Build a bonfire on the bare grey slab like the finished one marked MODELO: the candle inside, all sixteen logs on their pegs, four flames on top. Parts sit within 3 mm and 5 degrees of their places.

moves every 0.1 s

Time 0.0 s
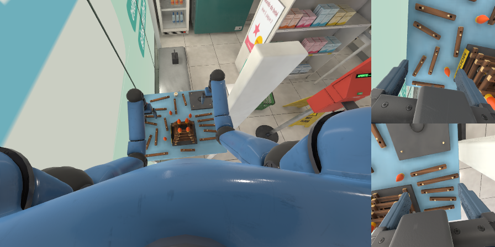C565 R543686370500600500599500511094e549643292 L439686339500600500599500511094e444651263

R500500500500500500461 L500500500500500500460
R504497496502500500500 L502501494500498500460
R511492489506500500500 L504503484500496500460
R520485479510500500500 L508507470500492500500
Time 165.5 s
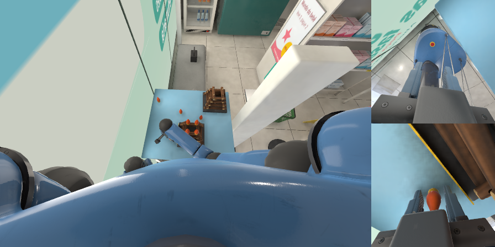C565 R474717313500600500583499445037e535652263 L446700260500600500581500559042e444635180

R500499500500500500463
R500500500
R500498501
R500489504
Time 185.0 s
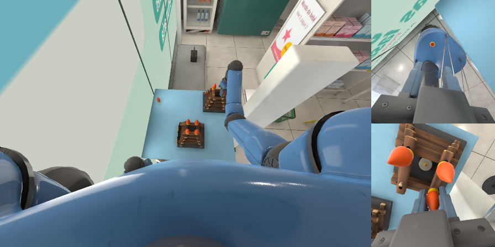C565 R568683384500600500590500544025e559634305 L446700260500600500581500559042e444635180

R500501499499500500517
hold
hold
R500501500
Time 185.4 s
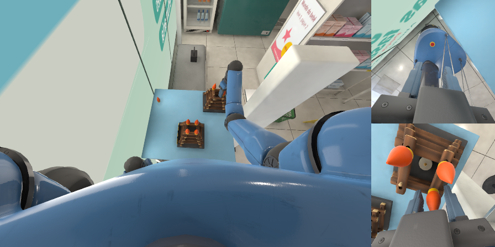C565 R568684383500600500590500544042e559634305 L446700260500600500581500559042e444635180

R500498500501500500500
R500488501505500499500
R500476500509500499500
R500465490511500499500
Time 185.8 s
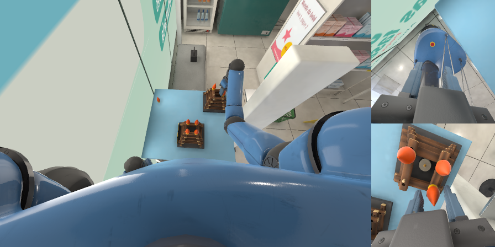C565 R568676383501600509590495544042e559637302 L446700260500600500581500559042e444635180

R500461477511500499500
R496479461508500499500
R491503449505500499500
R485519446500500500500
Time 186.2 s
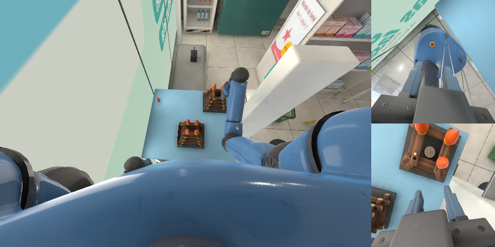C565 R565670365502598520589489543042e557647285 L446700260500600500581500559042e444635180

R479525449496500501500
R474526455496500502500
R472524461496500502500
R477519471495500501500
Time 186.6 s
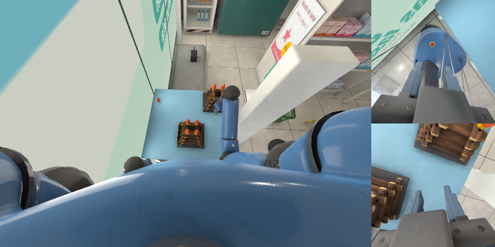C565 R554681346500599515590493544042e553653265 L446700260500600500581500559042e444635180

R484512481494500501500
R492506490
hold
hold
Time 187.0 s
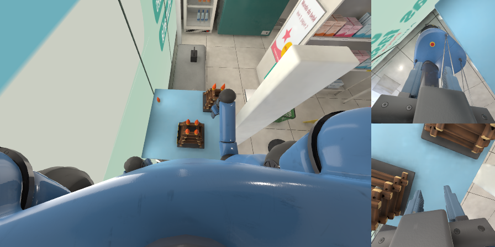C565 R551683342500599511590496544042e553653261 L446700260500600500581500559042e444635180

hold
B500500499
B500500492
B500500480
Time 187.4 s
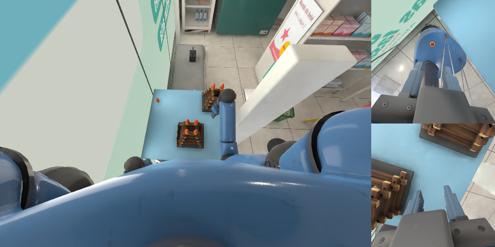C565 R551683343500599510590496544042e553653262 L446700260500600500581500559042e445635180

B500500466
B500500454
B500499443
B500499435
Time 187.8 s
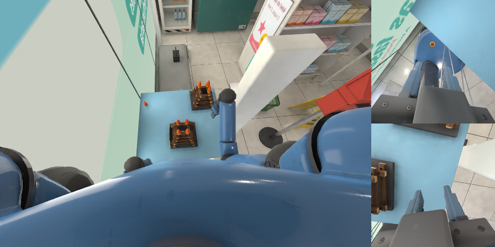C565 R551683342500599510590496544042e552653263 L446700260500600500581500559042e445635179

B500500431
B500500430
B501499431
B501499436
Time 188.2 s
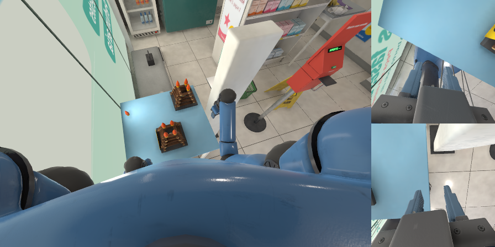C565 R551683343500599511590496544042e552653263 L446700260500600500581500559042e445635179

B500500444
B500500455
B500500467
B500500481
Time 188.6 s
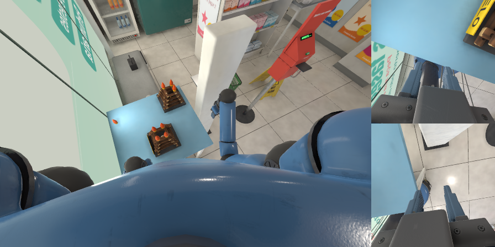C565 R551683342499599510590496544042e552653262 L446700260500600500581500559042e444635180

hold
hold
hold
hold
hold
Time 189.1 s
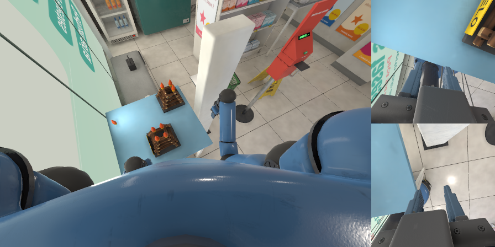C565 R551683342500599510590496544042e553653262 L446700260500600500581500559042e444635180

L494500509500503500500
L487499521500507500500
L478499534500512500500
L471499544499516500500
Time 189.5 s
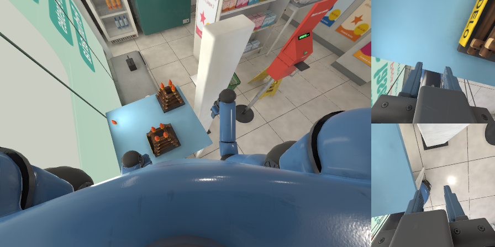C565 R551683343500599511590496544042e553653262 L440700269500600500587500550042e453641190

L466499548499518500500
L464499549500519500500
L463499548500518500500
L462498546500518500500
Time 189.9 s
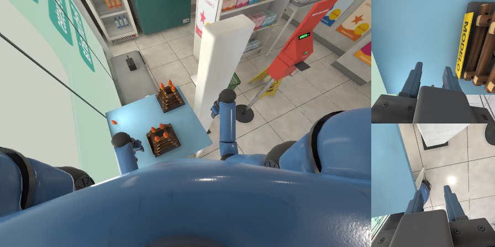C565 R551683342500599510590496544042e553653261 L425700290501600499597499524042e454652217

L461498545500518501500
L460499545501518501500
L459499544501518500500
L458498542500518501500
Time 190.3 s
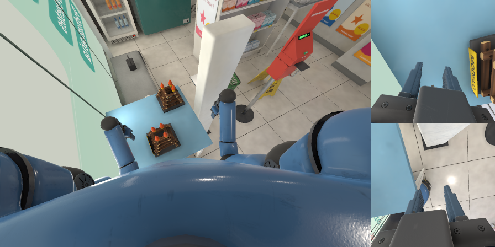C565 R551683342500599511590496544042e553653262 L407700310501600500600499496042e443654241

L457498541500519501500
L456499540501518500500
L455499539501518500500
L454499538500518501500
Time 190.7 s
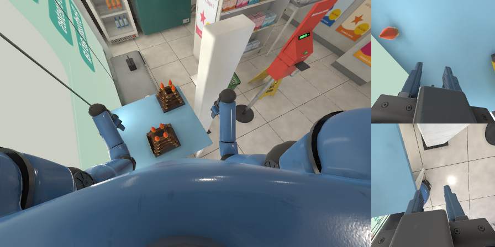C565 R551683342500599511590496544042e553653262 L387699328501600500595499468042e430649262

L455501535500517501500
L460503531501515501500
L470503523501512501500
L481502514501508501500
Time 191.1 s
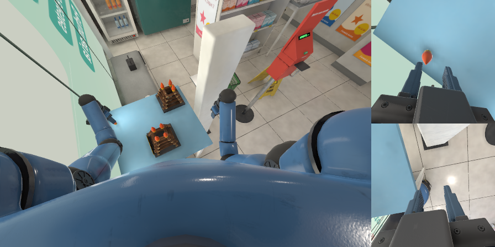C565 R551683342500599510590496544042e553653261 L370700342501600499585499447042e416639277

L491501506
hold
L501500500500500500500
hold
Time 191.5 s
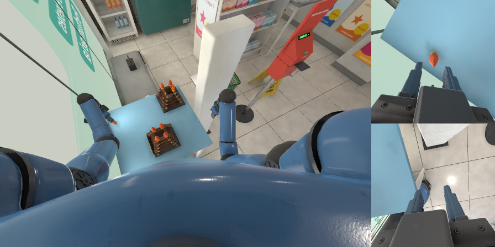C565 R551683343500599511590496544042e553653262 L367700344500600500583500445042e414637280

hold
hold
hold
L500508500
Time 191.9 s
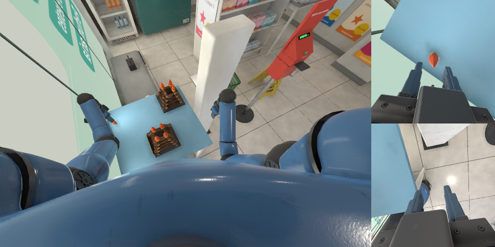C565 R551683342500599510590496544042e553653262 L367701344500600500583500445042e414637280

L501517500
L501524500
L501527501501500501500
L501525500
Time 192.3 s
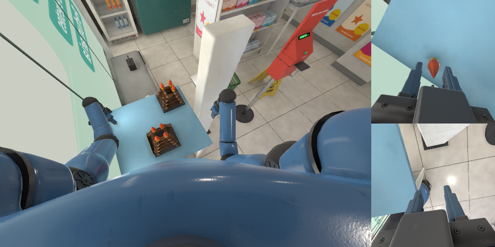C565 R551683342500599510590496544042e553653262 L368711344500600500583500445042e414637281

L500520499500500500500
L500512500
L500505500500500500460
L500501500500500500460
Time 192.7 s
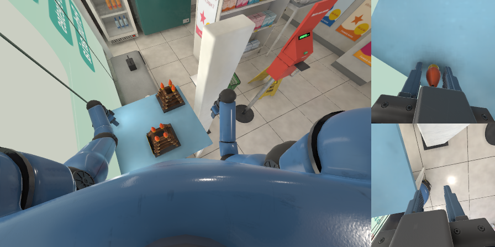C565 R551683342500599510590496544042e553653262 L368717344500600500583500445042e413635282

L500500499500500500460
hold
L500500500500500500460
hold
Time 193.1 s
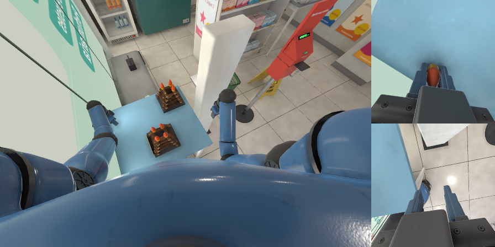C565 R551683342500599510590496544042e553653262 L368717344500600500583500445025e413635282

L502499500
L508493503
L516485507
L527476513
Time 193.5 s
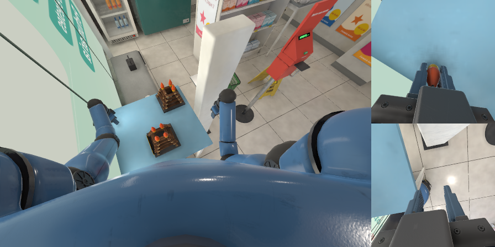C565 R551683342500599510590496544042e553653262 L371714346500600500583500445025e416637281

L538471518
L545471521
L548474522
L549476523
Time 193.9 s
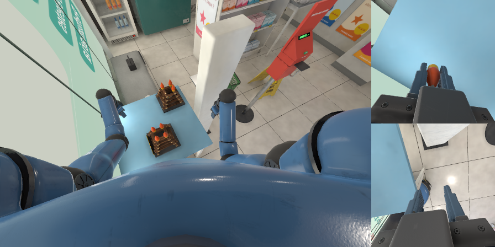C565 R551683342500599510590496544042e553653262 L390701354499600500583501445025e424639282

L549476523
L548476523
L549475523
L549475523
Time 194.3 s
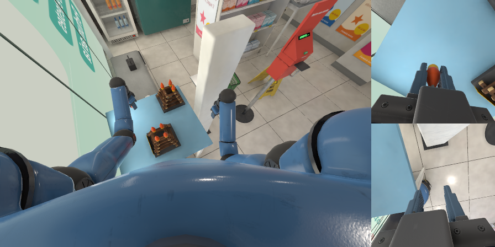C565 R551683342500599510590496544042e553653262 L412690365500600500583500445025e433638288

L549476523
L548475523
L548475522
L549475522
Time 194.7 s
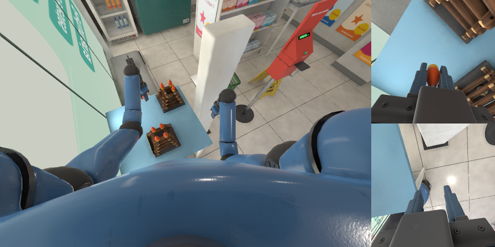C565 R551683342500599510590496544042e553653262 L434679375500600500583500445025e441632296

L549476523
L549477523
L548481523
L544497520
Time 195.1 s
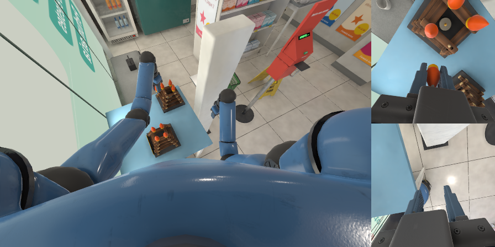C565 R551683342500599510590496544042e553653262 L456670385500600500583500445025e451622306

L536514517
L522521510
L508519504
L501512501
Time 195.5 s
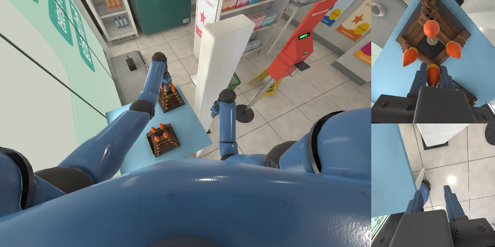C565 R551683342500599510590496544042e552653261 L466677390500600499583500445025e456615311

hold
hold
hold
L498501497
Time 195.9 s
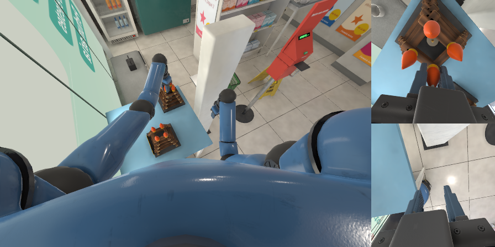C565 R551683342500599510590496544042e553653262 L467678390500600500583500445025e456615311

L496502494
L496504494
L497505496
L498505498
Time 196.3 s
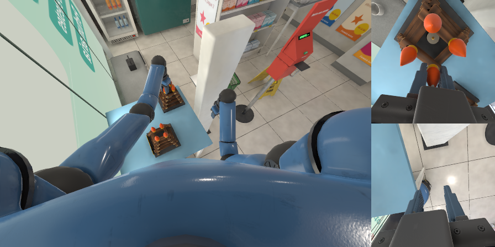C565 R551683342500599510590496544042e553653262 L465680388500600500583500445025e455619309

L499505499
L500505499
L500505500
L500505500
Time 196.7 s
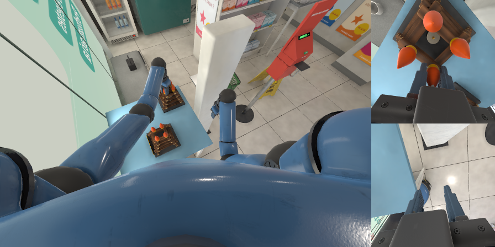C565 R551683342500599510590496544042e553653262 L465682388500600500583500445025e455619309

L500505500
hold
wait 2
L500501500500500500517
hold
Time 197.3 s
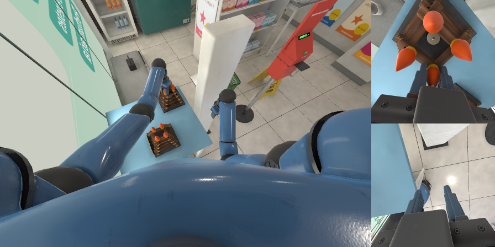C565 R551683343500599511590496544042e553653262 L465683388500600500583500445025e455619309

hold
hold
hold
hold
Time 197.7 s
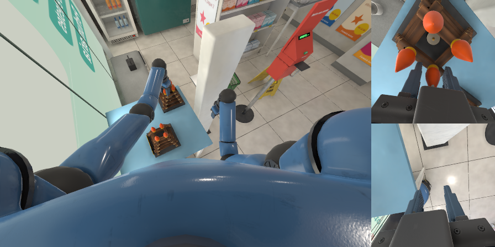C565 R551683342500599510590496544042e553653262 L465683388500600500583500445042e455619309

L500494499
L500485499
L499474495
L497463487
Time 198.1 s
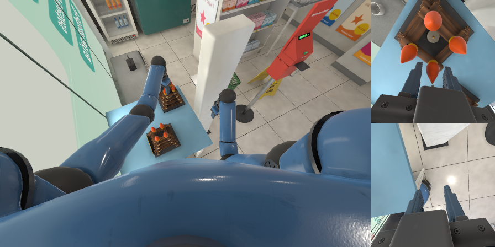C565 R551683342500599510590496544042e553653262 L465677387500600500583500445042e455620307

L494469473
L490490458
L487509450
L487521450
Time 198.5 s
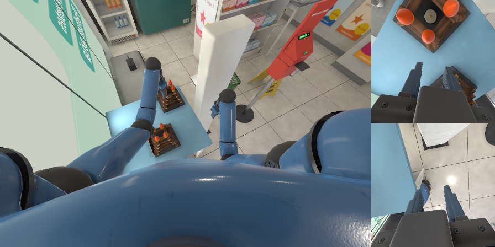C565 R551683342500599510590496544042e553653262 L461671371500600501583501445042e452634294

L489526454
L490525458
L492520466
L494514476
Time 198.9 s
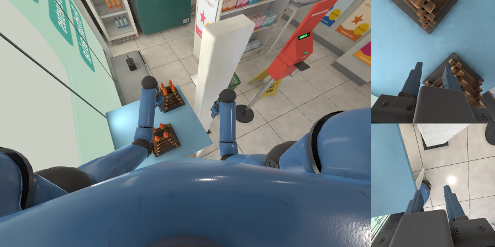C565 R551683342500599510590496544042e553653262 L456681353500600501583500445042e449646276

L497508486
L499504494
hold
hold
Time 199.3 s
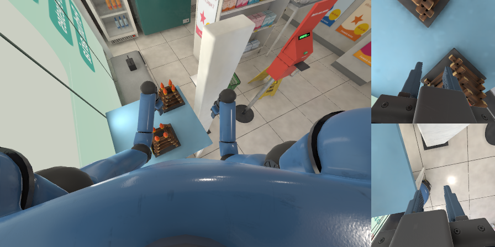C565 R551683342500599510590496544042e553653262 L456684349500600500583500445042e449647272

hold
L500499500
hold
hold
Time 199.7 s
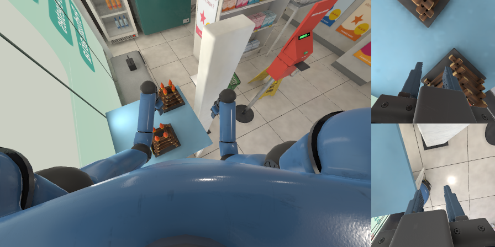C565 R551683342500599510590496544042e553653262 L456683349500600500583500445042e449647272

hold
hold
hold
hold
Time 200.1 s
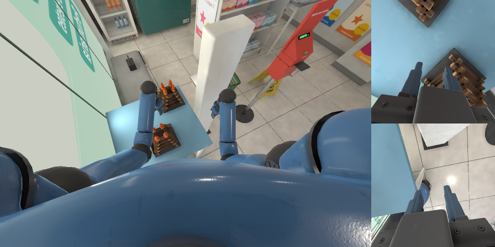C565 R551683342500599510590496544042e553653262 L456683349500600500583500445042e449647272

done
